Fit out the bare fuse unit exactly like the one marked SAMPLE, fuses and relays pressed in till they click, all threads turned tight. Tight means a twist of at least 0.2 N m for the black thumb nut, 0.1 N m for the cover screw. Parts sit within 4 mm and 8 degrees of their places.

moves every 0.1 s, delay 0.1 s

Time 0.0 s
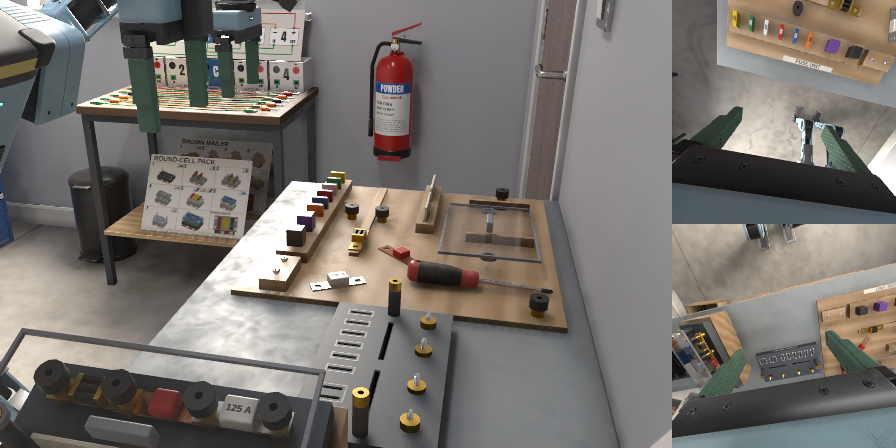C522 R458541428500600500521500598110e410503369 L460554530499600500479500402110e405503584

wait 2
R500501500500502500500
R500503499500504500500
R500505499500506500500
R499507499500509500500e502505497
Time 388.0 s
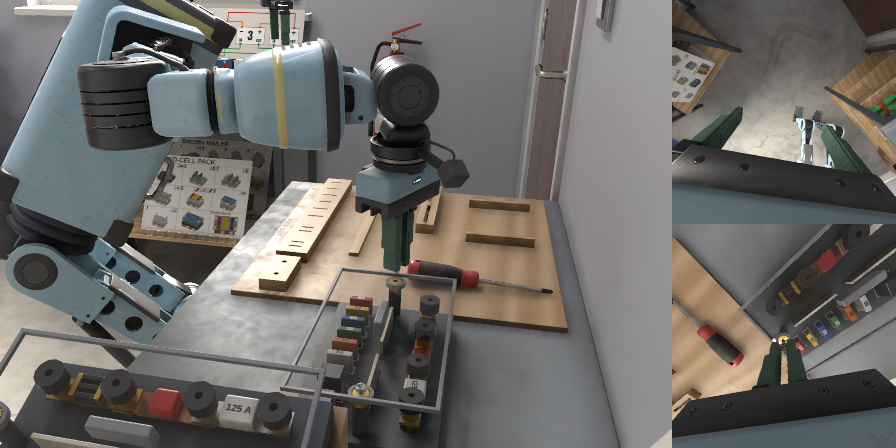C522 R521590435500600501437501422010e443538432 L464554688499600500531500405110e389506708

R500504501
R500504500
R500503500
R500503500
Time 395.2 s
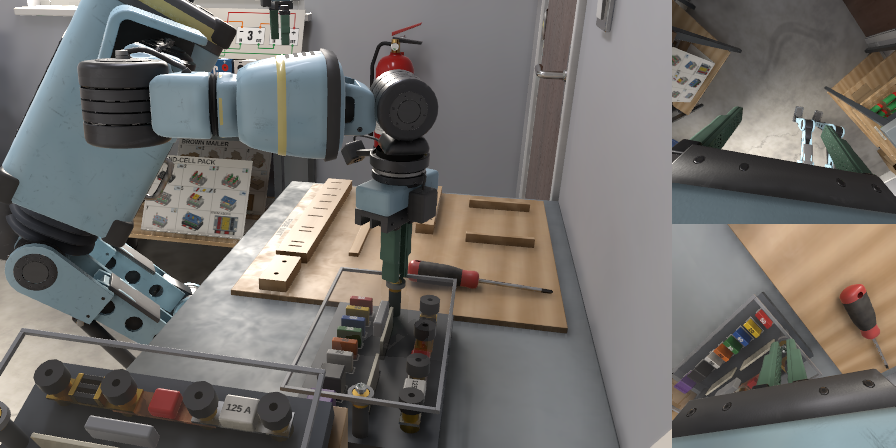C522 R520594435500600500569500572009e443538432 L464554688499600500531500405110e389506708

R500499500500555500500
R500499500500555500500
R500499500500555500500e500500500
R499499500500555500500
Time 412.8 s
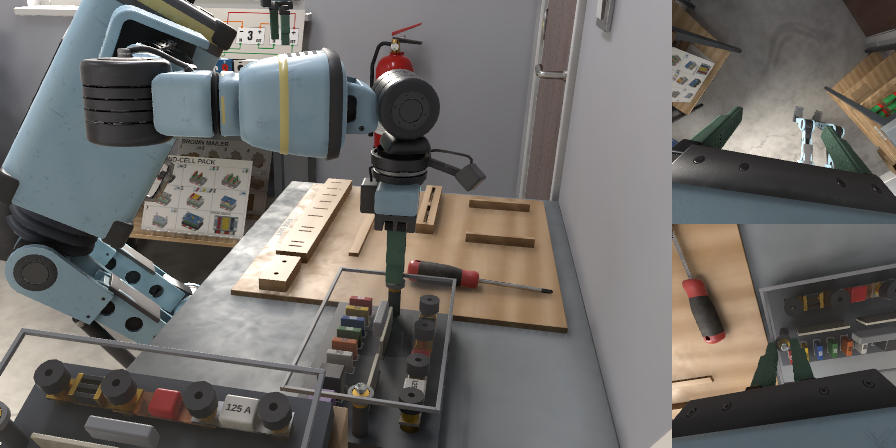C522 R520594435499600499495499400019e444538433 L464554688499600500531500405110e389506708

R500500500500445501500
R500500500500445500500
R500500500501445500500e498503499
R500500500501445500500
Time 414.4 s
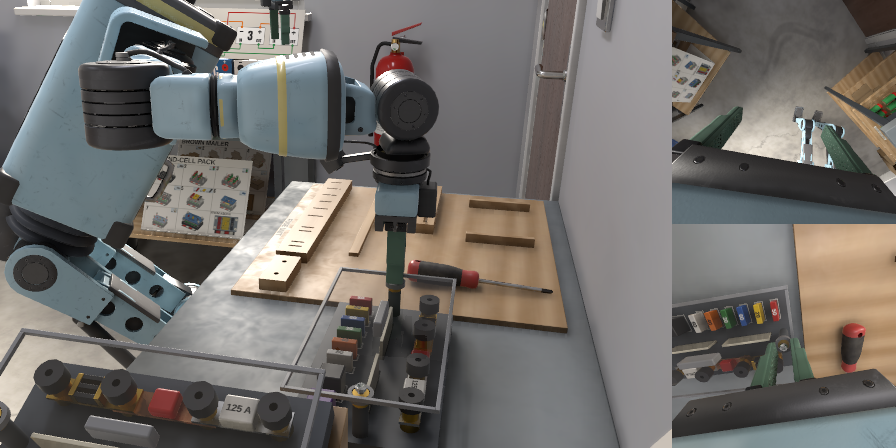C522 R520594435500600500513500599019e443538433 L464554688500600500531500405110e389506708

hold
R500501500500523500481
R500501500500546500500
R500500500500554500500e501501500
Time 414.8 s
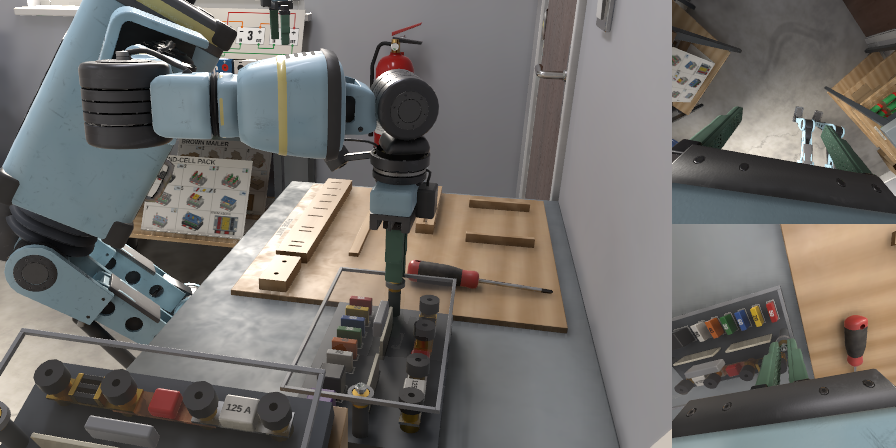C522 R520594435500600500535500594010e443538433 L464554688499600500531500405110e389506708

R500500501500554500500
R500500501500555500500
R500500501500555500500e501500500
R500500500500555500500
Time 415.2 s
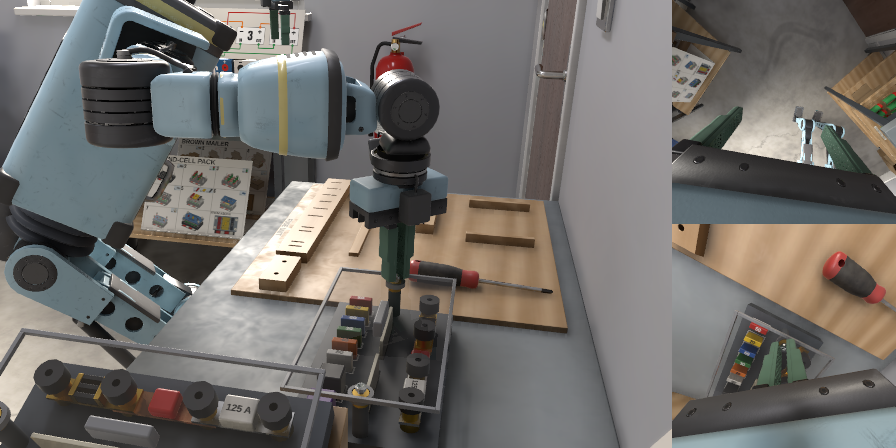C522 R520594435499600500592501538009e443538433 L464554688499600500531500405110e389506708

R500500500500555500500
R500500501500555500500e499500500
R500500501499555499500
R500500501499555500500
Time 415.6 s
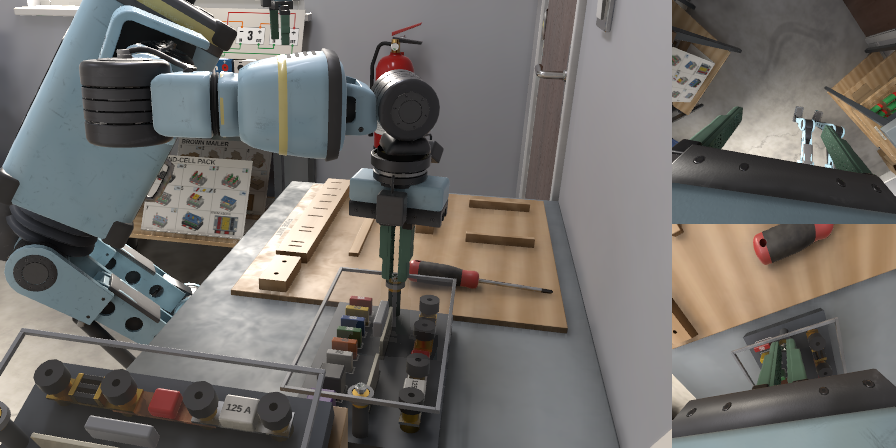C522 R520594435499600500591501458009e443538433 L464554688499600500531500405110e389506708

R500500501500555500500e499500500
R500500501500555499500
R500500501500555499500
R500500501500554500500e499500500
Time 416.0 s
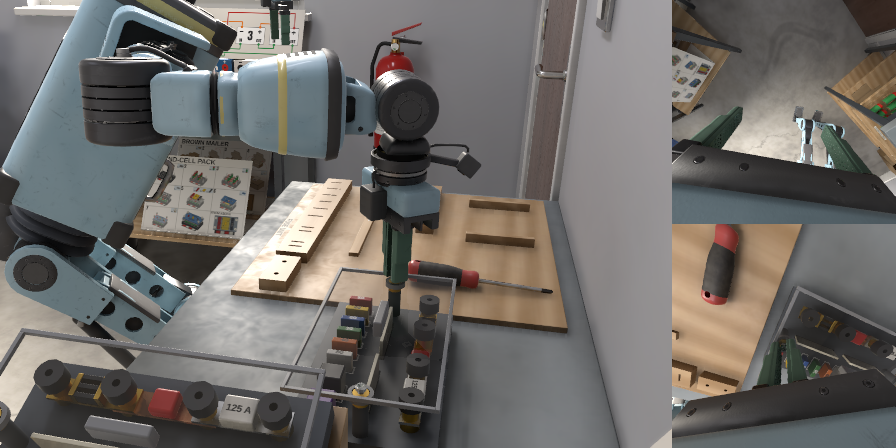C522 R520594435500600500531500405009e443537433 L464554688499600500531500405110e389506708

R500500501500554500500
R500500501500555500500e498503499
R500500501500555500500
R500500501500555500500
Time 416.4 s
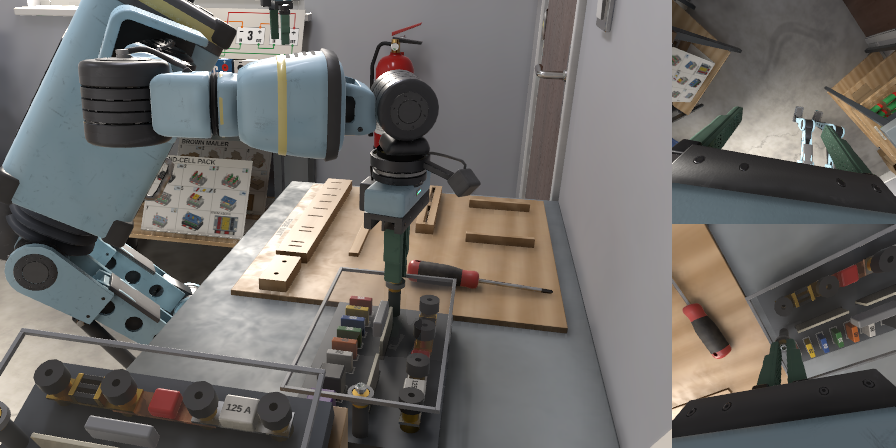C522 R520594435500600500452500412009e443538433 L464554688499600500531500405110e389506708

R500500501500552500500
R500500501500540500500
R500500501500526500500
R500500501500519500500
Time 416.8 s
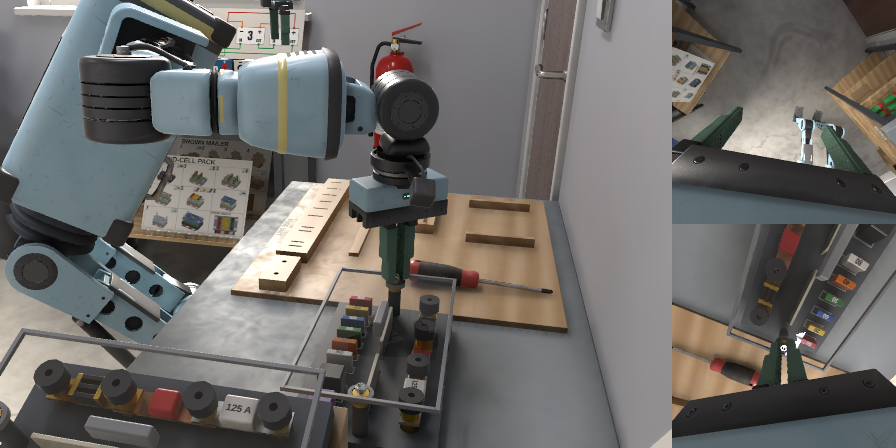C522 R520594435499600500408499462009e443537433 L464554688499600500531500405110e389505708

R500500501500518500500
R500500501500518500500e499503500
R500500501500520500500
R500500501500533499500
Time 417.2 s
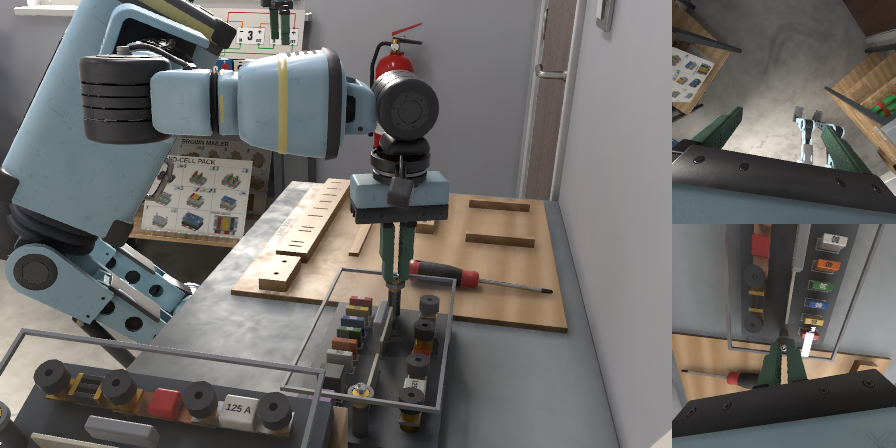C522 R520594435499600500401499489009e443537433 L464554688499600500531500405110e389506708

R500500501500547499500
R500500501500553500500
R500500501500555500500e501501500
R500499501500555499500
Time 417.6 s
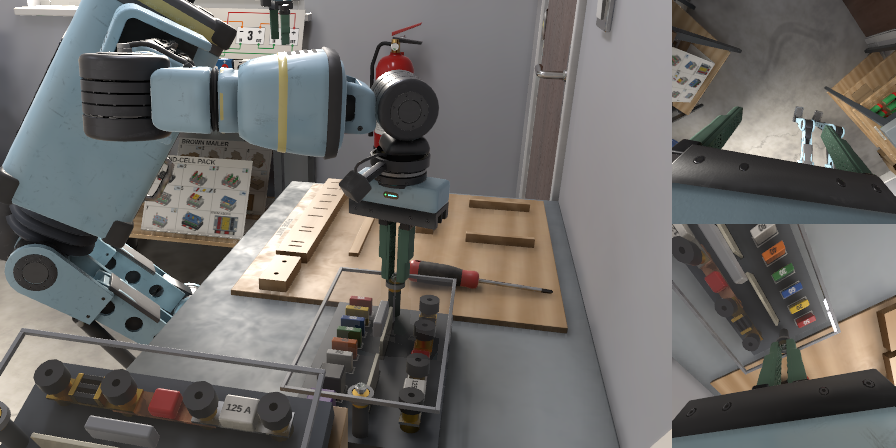C522 R520594435499600500416500555009e443536433 L464554688499600500531500405110e389506708

R500499501500551499500
R500499501500532500500
R500499501500512500500
hold
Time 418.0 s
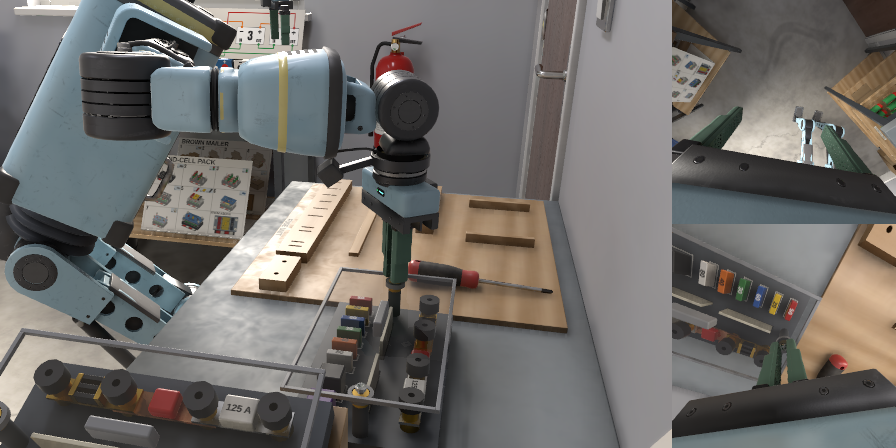C522 R520594435499600500461500592009e443536433 L464554688499600500531500405110e389506708

hold
R500499501500476500510e498505499
R500499501500453500500
R500500500500445500500
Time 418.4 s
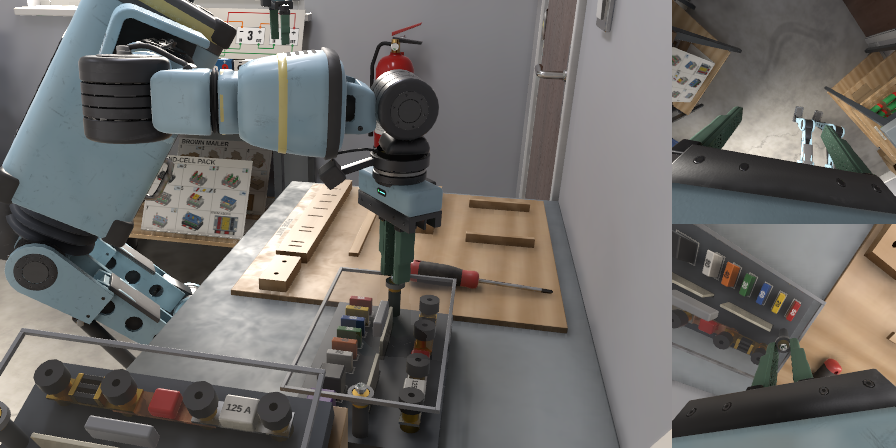C522 R520594435500600500441500581019e443537433 L464554688499600500531500405110e389506708

R499501499500445501500
R500500499500445501500
R500500500500445500500e501502500
R500500500500444500500
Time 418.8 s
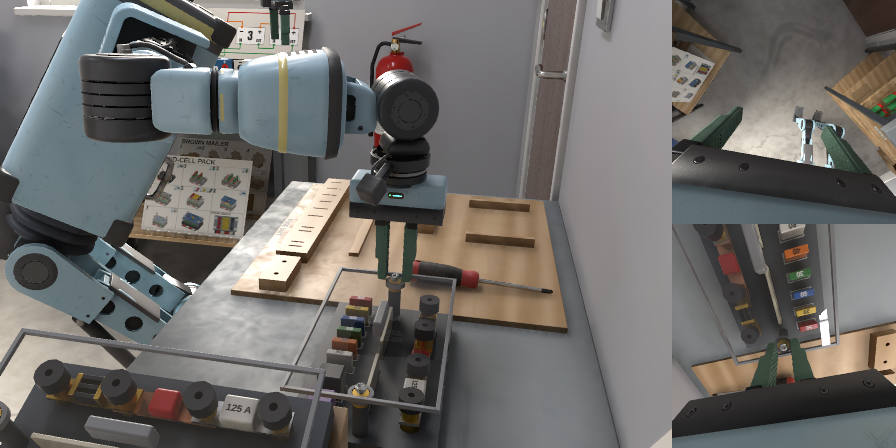C522 R520594435499600500401499512019e443536433 L464554688499600500531500405110e389506708

R500499500500444501500
R500500500500445501500
R500501500501445500500e501502500
R500500500501445500500
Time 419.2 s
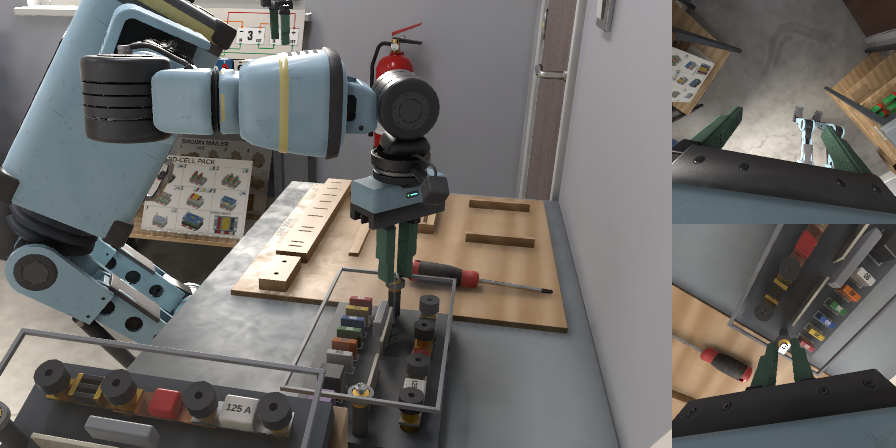C522 R520594435499600499424499435019e443537433 L464554688499600500531500405110e389506708

R500499500500449500500
R500500500500468500500
R500500500500488500500
hold
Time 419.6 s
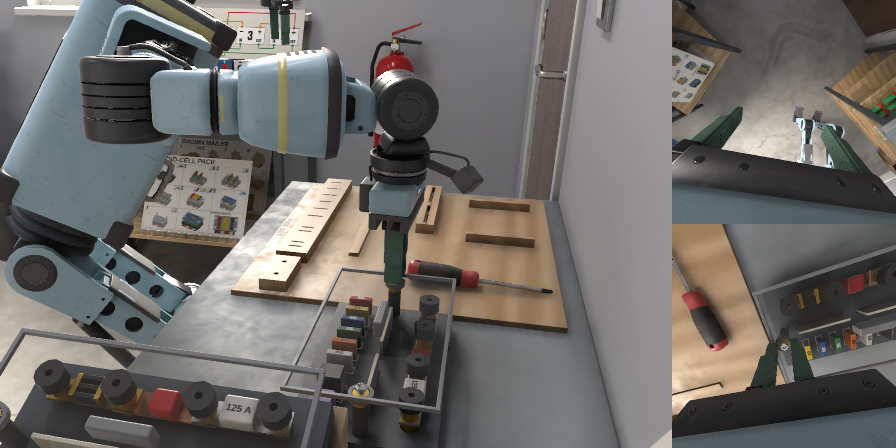C522 R520594435499600500474500403019e443537433 L464554688499600500531500405110e389506708

hold
R500500500500523500481e499504499
R500500500500546500500
R501500500500555500500
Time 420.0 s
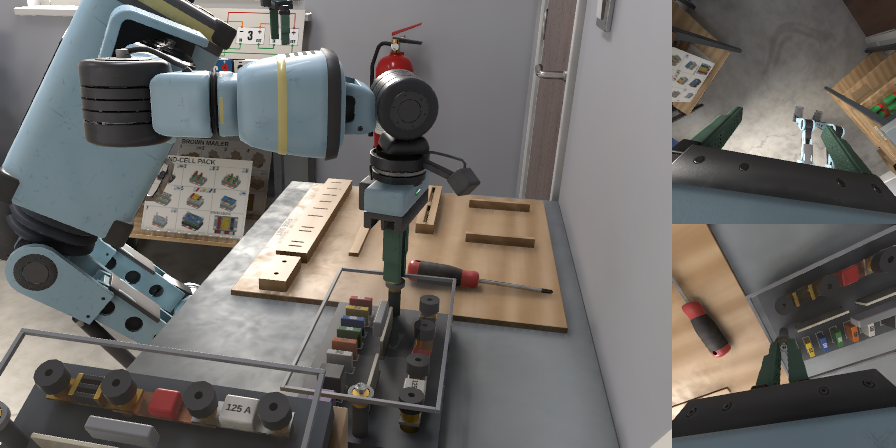C522 R520594435499600500453499412010e443538433 L464554688499600500531500405110e389506708

R500500500499555500500
R500500500499555500500
R500500500500555500500e500501500
R500500500500556500500
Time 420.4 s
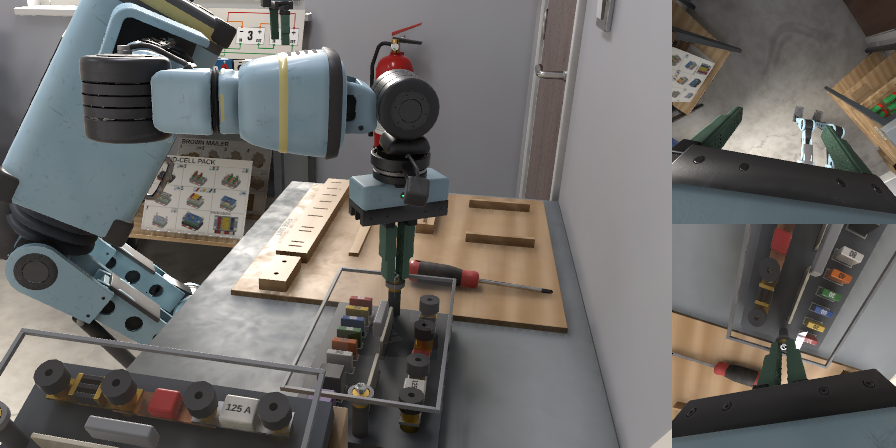C522 R520594435499600500403499474009e443537433 L464554688499600500531500405110e389506708

R500500500499553500500
R500500500500490500500 L500500500
hold
hold
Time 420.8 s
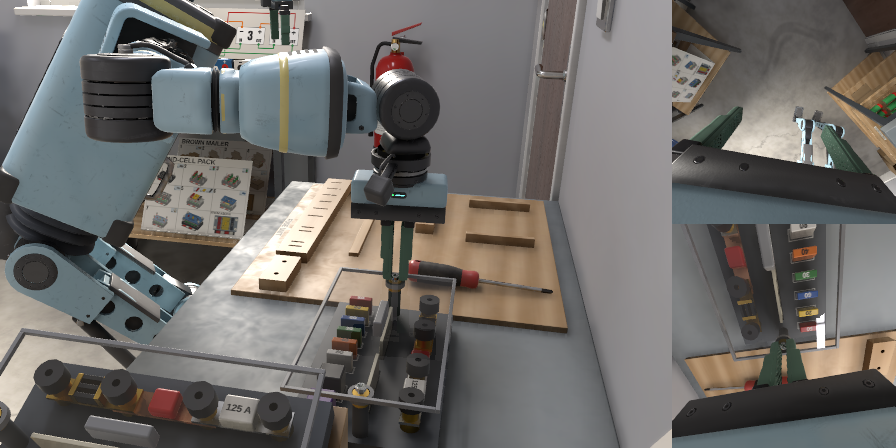C522 R520594435499600500400499504009e444536433 L464554688499600500531500405110e389506708

hold
hold
R500500500500509500500
R500500500500517500500e501502500
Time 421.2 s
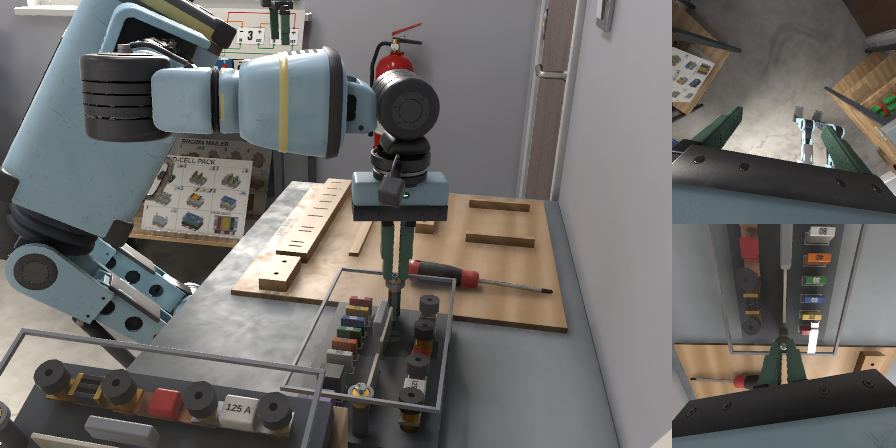C522 R520594435499600500400499498009e443536433 L464554688499600500531500405110e389506708

R500500500500520500500
R500500500500519500500
R500500500500512500500
hold
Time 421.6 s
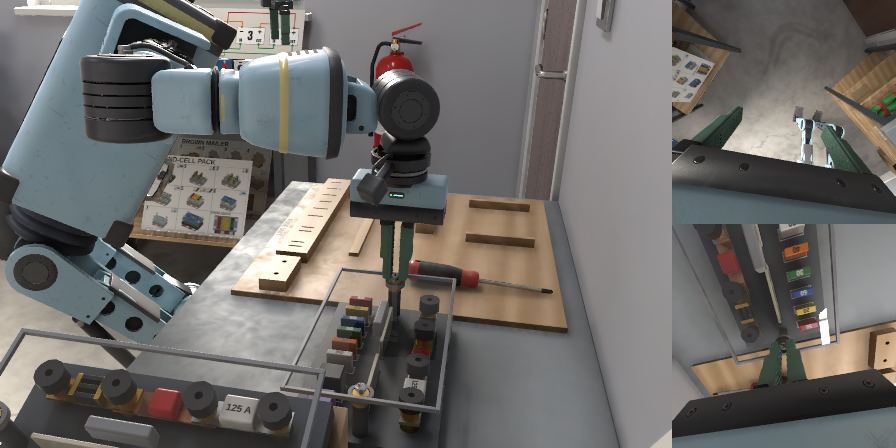C522 R521594435499600500403499525009e444537433 L464554688499600500531500405110e389506708

hold
R499500500500501500520
hold
hold
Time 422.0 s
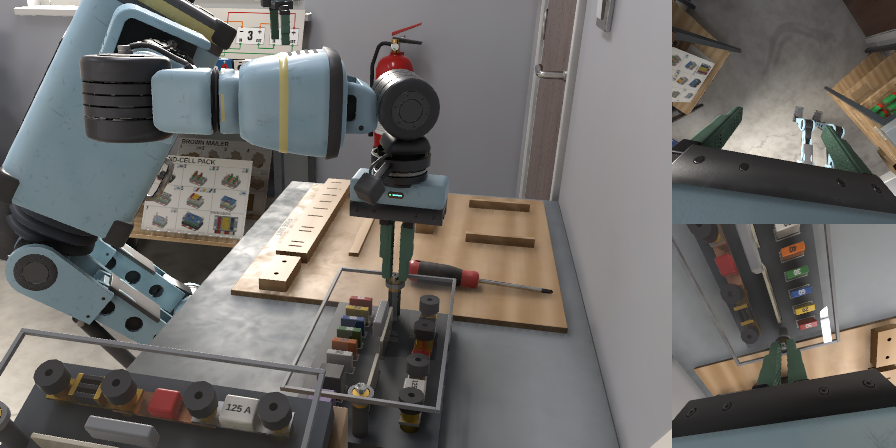C522 R520594435499600500404499526017e444537433 L464554688499600500531500405110e389506708

hold
R500498500
R500487500
R500475501
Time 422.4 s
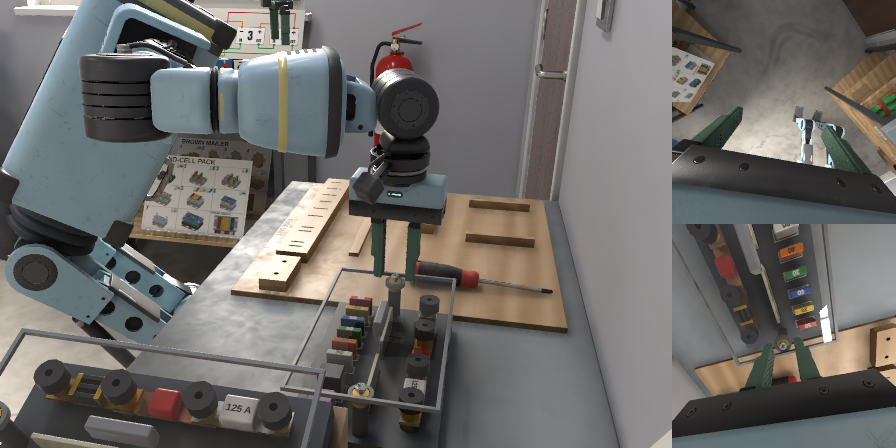C522 R520593435499600500404499527029e443536433 L464554688499600500531500405110e389506708

R498466507e501501500
R496463515e502501500
R493469526e500500500
R490478535e499499500
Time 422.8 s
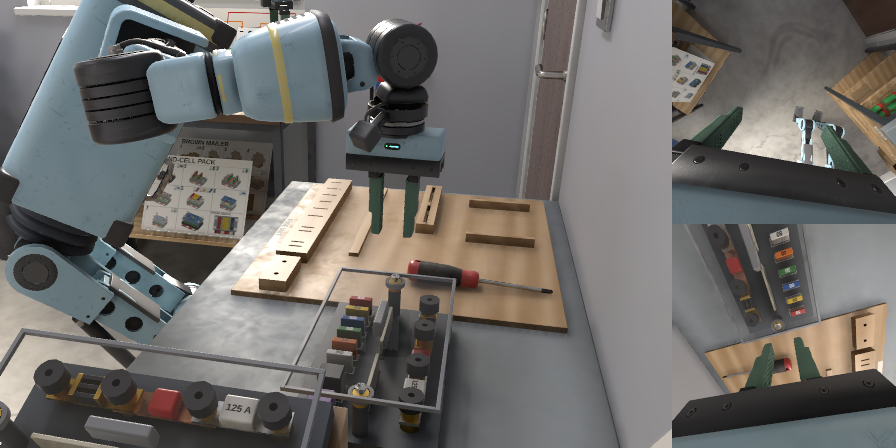C522 R519578440499600500404499527029e443536433 L464554688499600500531500405110e389506708

R489485536e500500500
R490489531e501500500
R493493524e501500500
R495496517e501501500
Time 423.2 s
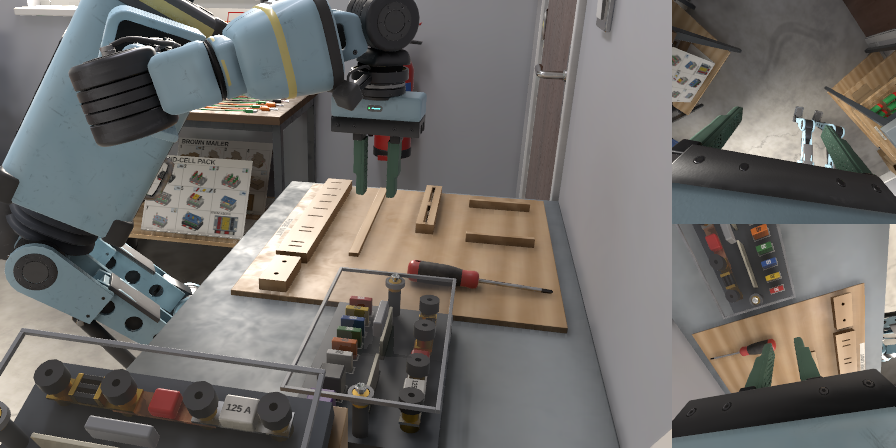C522 R514572454499600500404499527029e443536433 L464554688499600500531500405110e389506708

R497498509
hold
hold
hold
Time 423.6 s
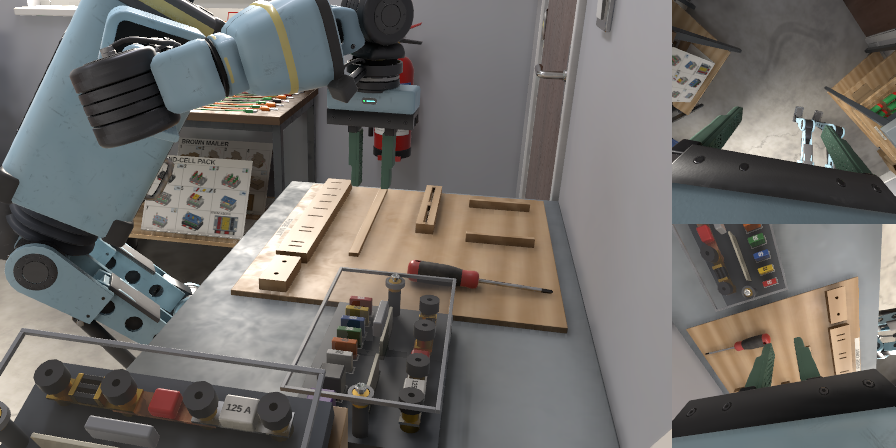C522 R513571457499600500404499527029e443536433 L464554688499600500531500405110e389506708

hold
hold
hold
hold
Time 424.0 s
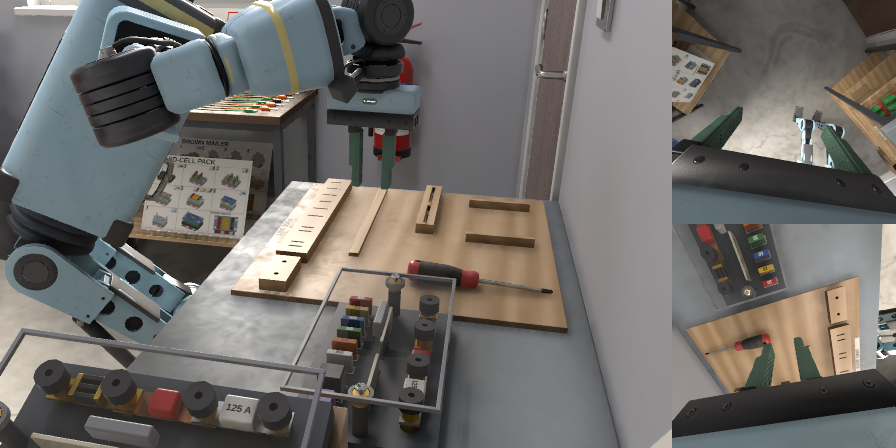C522 R513571457499600500404499527029e443537433 L464554688499600500531500405110e389506708

hold
hold
hold
hold
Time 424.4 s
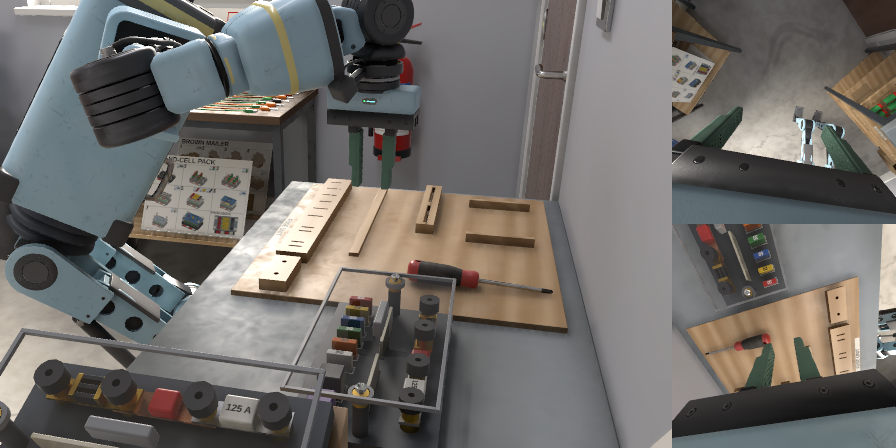C522 R513571457499600500404499527029e443537433 L464554688499600500531500405110e389506708

done
